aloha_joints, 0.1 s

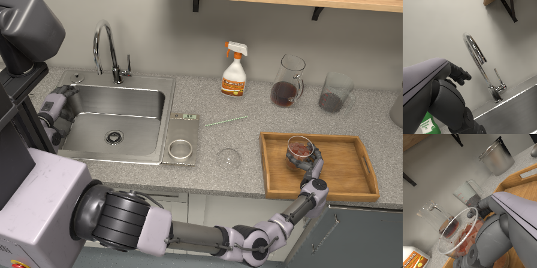R joints 22 50 50 129 -36 -4, 612 -601 108, 71 68 -17, 69 -72 0, 75, tips 14 4 124, 25 95 126, 5 93 125, -15 90 121, -37 88 109. L joints -7 -10 129 -4 -40 0, 515 244 156, 71 -5 -71, -70 -13 -70, 96, tips 15 12 123, 26 -105 124, 5 -106 125, -16 -106 122, -40 -102 103. Torso joints 518. Base. Camera -219 -440 1083, 62 16 -77, 29 -96 4
[-0.123, -0.178, 2.253, -0.067, -0.696, 0.002, 1.00, 0.015, 0.012, 0.123, 0.026, -0.105, 0.124, 0.005, -0.106, 0.125, -0.016, -0.106, 0.122, -0.040, -0.102, 0.103, 0.392, 0.872, 0.870, 2.258, -0.623, -0.076, 0.78, 0.014, 0.004, 0.124, 0.025, 0.095, 0.126, 0.005, 0.093, 0.125, -0.015, 0.090, 0.121, -0.037, 0.088, 0.109, 0.518, 0.000, 0.000, 0.000]

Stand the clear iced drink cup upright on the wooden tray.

[-0.122, -0.179, 2.252, -0.067, -0.696, 0.001, 1.00, 0.015, 0.012, 0.123, 0.026, -0.105, 0.124, 0.005, -0.106, 0.125, -0.016, -0.106, 0.122, -0.040, -0.102, 0.103, 0.416, 0.858, 0.820, 2.266, -0.649, -0.115, 0.63, 0.015, 0.013, 0.125, 0.025, 0.091, 0.126, 0.005, 0.089, 0.125, -0.015, 0.089, 0.122, -0.037, 0.088, 0.109, 0.518, 0.000, 0.000, 0.000]
